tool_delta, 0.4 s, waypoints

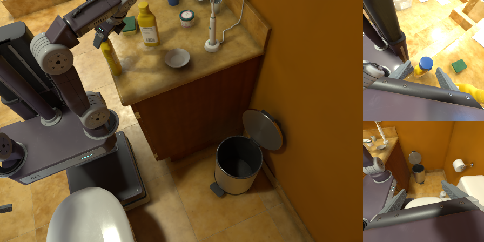R -514 691 93, 72 61 32, 48 -11 -87, 110. L -340 648 742, -52 80 30, 48 -1 88, 80. Camera 1671, -8 87 50, 100 9 0

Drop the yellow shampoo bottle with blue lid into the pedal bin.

R500500500 L515506527506513496500
